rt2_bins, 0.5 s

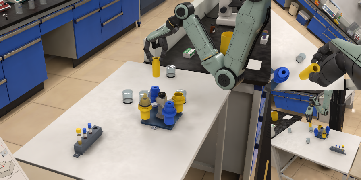R 505 116 1076, 1 -1 -100, 89 45 1, 26, tips 20 33 148, 31 78 150, 7 79 150, -13 51 67. Base. Camera -667 1249 1755, 68 -58 -46, -66 -75 -3

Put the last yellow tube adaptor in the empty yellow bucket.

0 105 135 126 128 127 138 229 128 128 128 128 128 128 128 128 128 128 128 128 128 128 128
